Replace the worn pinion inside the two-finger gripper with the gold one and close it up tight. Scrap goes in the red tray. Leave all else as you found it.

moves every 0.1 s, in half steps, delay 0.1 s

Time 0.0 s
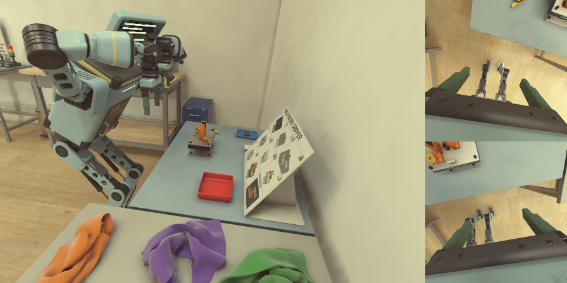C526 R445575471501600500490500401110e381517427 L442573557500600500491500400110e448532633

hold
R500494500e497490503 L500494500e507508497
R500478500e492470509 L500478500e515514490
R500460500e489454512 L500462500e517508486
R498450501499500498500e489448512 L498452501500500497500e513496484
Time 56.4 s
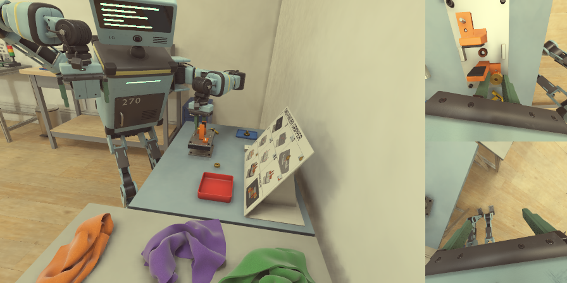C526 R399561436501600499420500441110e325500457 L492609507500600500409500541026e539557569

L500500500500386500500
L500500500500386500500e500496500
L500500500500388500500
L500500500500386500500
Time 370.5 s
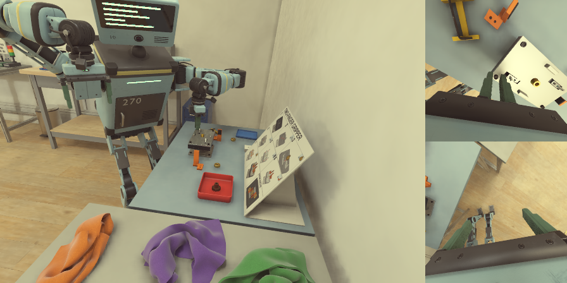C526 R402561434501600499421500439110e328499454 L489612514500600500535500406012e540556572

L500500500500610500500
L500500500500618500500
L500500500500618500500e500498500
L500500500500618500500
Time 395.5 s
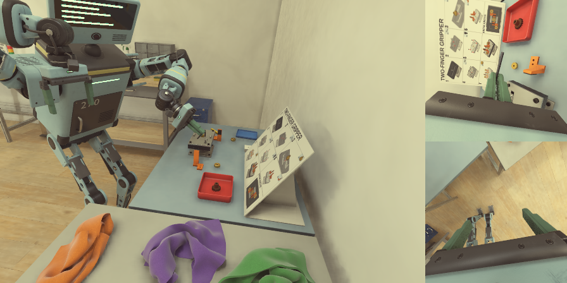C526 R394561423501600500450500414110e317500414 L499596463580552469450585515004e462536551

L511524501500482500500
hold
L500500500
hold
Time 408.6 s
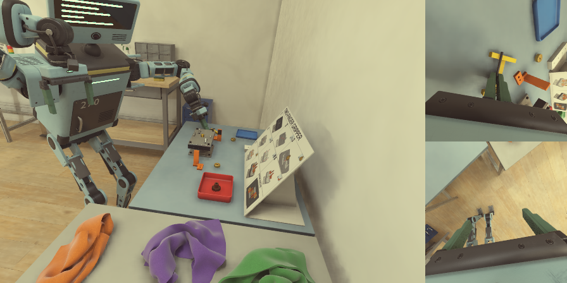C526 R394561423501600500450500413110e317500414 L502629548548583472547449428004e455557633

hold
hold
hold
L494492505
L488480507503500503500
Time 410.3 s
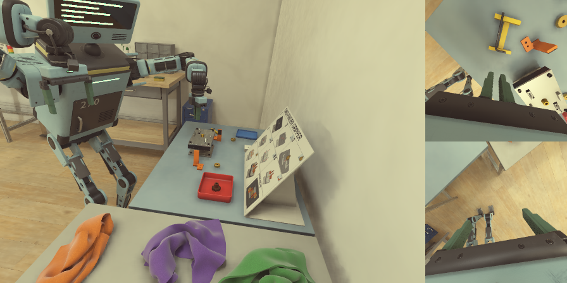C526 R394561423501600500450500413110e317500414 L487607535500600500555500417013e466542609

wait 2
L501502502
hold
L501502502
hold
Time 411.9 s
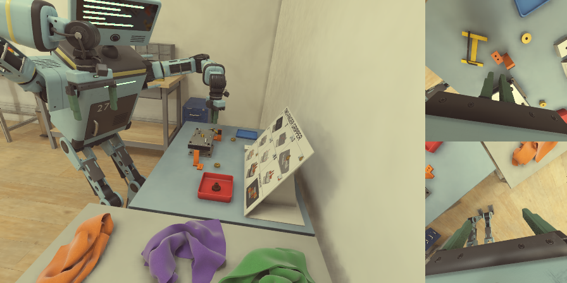C526 R419561414501600500450500414110e342500405 L513608526500600500555500417013e491542600

hold
hold
hold
hold
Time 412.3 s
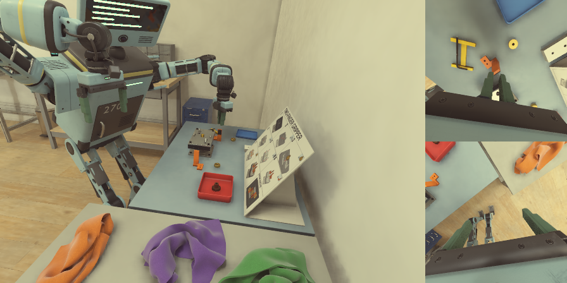C526 R425561412500600500450500414110e348500402 L518608523500600500555500417013e497542598

hold
hold
hold
hold
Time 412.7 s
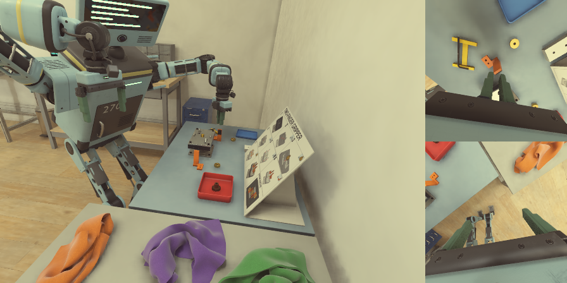C526 R425561412501600500450500413110e348500402 L518608524500600500555500417013e496542598

hold
hold
L500502500500536500523
L500506500500572500500
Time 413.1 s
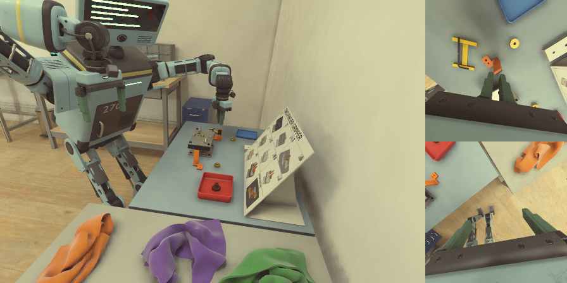C526 R424561412501600500450500413110e348500402 L518607524500600500555500417013e497542598

L502508499500586500500e502506499
L502506499500586500500e502504496
L502506499500586500500
L502506499499586498500
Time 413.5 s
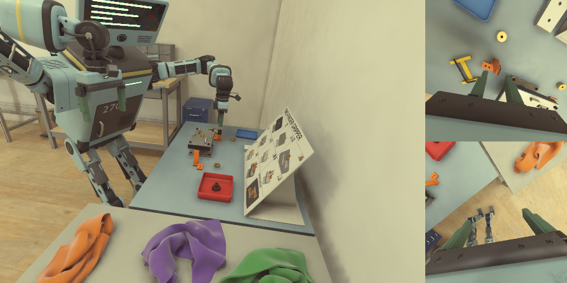C526 R424561412501600500450500413110e348499402 L518609523500600500499500400036e497543597

L502506499499588498500e500502500
L500506500500586500500
L500506500502586499500
L500508500502586499500
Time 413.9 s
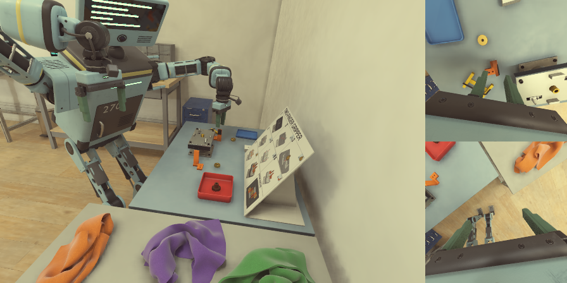C526 R424561412501600500450500413110e348500402 L518610523500600500445500417036e497545597

L502506499500586500500e502502499
L502506499500586500500
L500506497499586498500
L500508500500580500500e502504499
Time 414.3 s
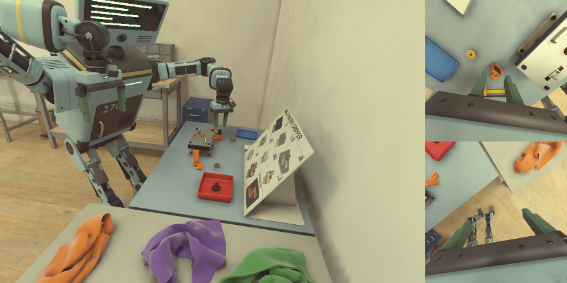C526 R424561412501600500450500413110e348499402 L519611523500600500403500475036e497546597

L500504500500550500500
L500500500500518500500
hold
hold
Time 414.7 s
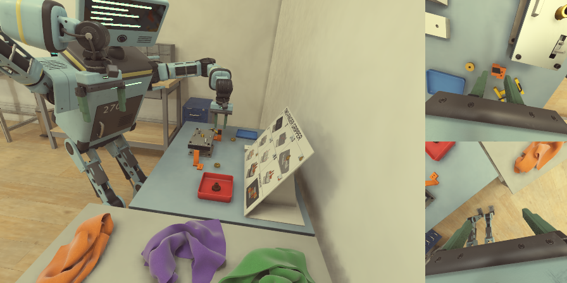C526 R424561412501600500450500413110e348500402 L519612523500600500401500514036e498547597

hold
hold
hold
L499498498
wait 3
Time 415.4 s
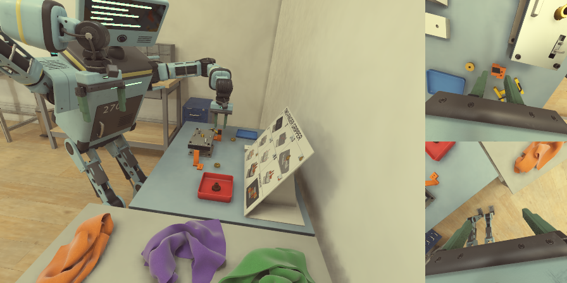C526 R424561412501600500450500413110e348500402 L518612523500600500401500513036e498547597

L501520502
L501538502
L501544502
L502540499
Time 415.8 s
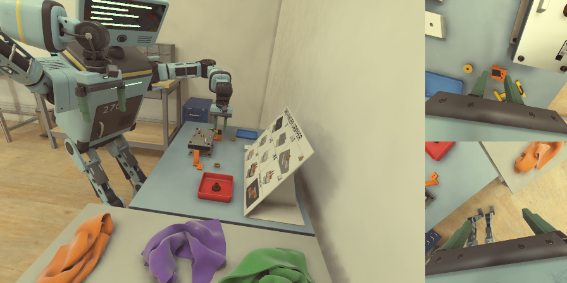C526 R424561412501600500450500413110e348500402 L519617523500600500401500513036e498548597

L500524500
L500508500
hold
L500500500500500500474
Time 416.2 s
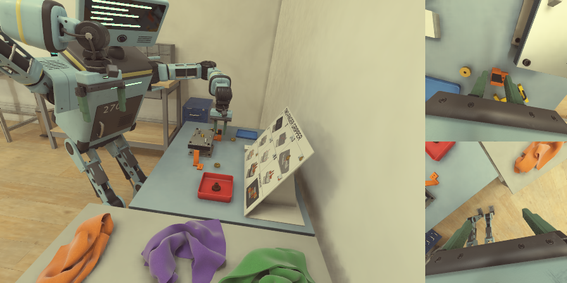C526 R424561412501600500450500413110e348500402 L519622523500600500401500513036e498551596

hold
hold
hold
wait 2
L500474500
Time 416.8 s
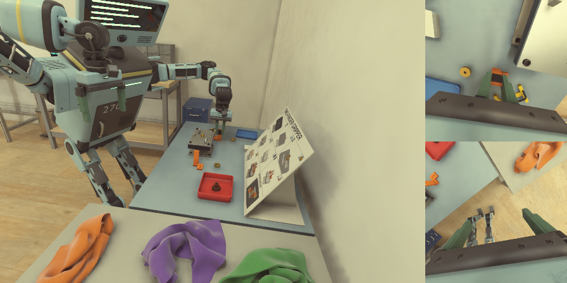C526 R424561412501600500450500413110e348500402 L519622523500600500401500513021e498551596

L500446500e497474503
L497424497e497464503
L492414491e494460499
L482414474
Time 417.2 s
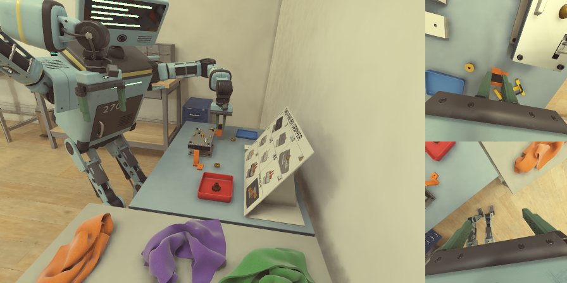C526 R424561412501600500450500413110e348499402 L519612523500600500401500513021e497546597

L469422455
L458446439
L451464426
L449478423e506478431
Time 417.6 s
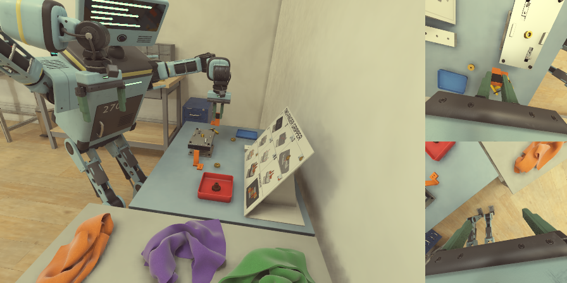C526 R424561412501600500450500414110e348499402 L513595514500600500401500513021e498539590

L454488429e503480433
L468508451
L482526474
L492524491
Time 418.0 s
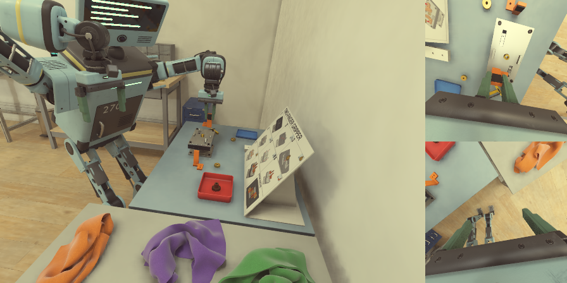C526 R424561412501600500450500414110e348500403 L503593499500600500401500513021e499536577

hold
hold
hold
L484502503
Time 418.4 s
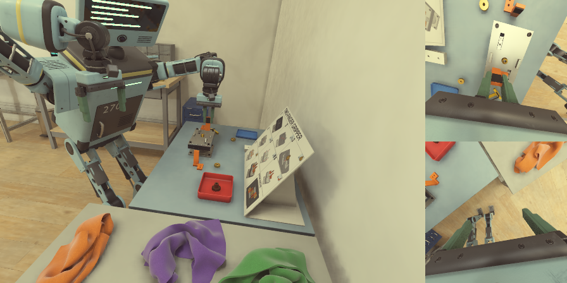C526 R424561412501600500450500413110e348500403 L502596498500600500401500513021e500537576

L470504504
L474508503
L487510503
L496516501
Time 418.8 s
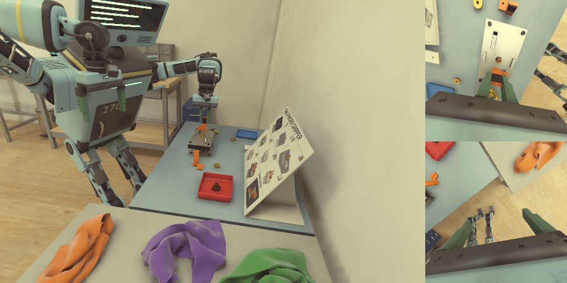C526 R424561412501600500450500413110e348500402 L497597499500600500401500513021e500537576

L500520500498498501500
L500522500
L500520500500500500500
L500512500
